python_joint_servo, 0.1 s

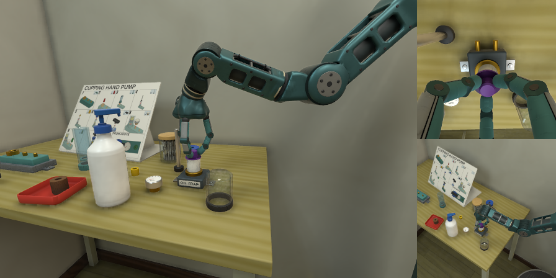R joints -23 39 72 -29 -82 -136, 602 166 97, 0 0 -100, -91 41 0, 21, tips 0 -17 152, 17 10 152, -18 10 152. Torso joints 811. Base. Camera 354 629 261, 38 -89 -24, -92 -39 -2
arm.servo_j([-0.404, 0.673, 1.256, -0.501, -1.432, -2.370])
arm.gripper.move(0.021)
arm.move_thumb(0.000, -0.017, 0.152)
arm.move_index(0.017, 0.010, 0.152)
arm.move_middle(-0.018, 0.010, 0.152)
torso.move(0.811)
base.move(0.000, 0.000, 0.000)

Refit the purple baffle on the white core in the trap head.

arm.servo_j([-0.404, 0.672, 1.254, -0.501, -1.431, -2.369])
arm.gripper.move(0.025)
arm.move_thumb(0.000, -0.019, 0.152)
arm.move_index(0.019, 0.011, 0.152)
arm.move_middle(-0.020, 0.011, 0.152)
